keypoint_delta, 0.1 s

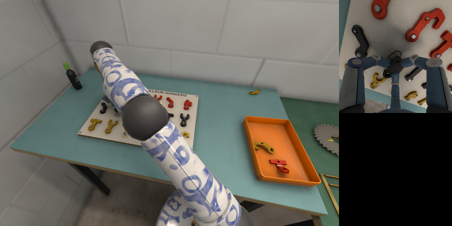R -221 495 488, 0 100 -1, 99 0 -13, 26, tips 0 -22 132, 18 10 132, -18 10 132. Base. Camera 1509, 0 74 67, 100 0 0

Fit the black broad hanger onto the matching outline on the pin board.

R500501499514501499485501501t500506497i490495494m510495494 B500500500
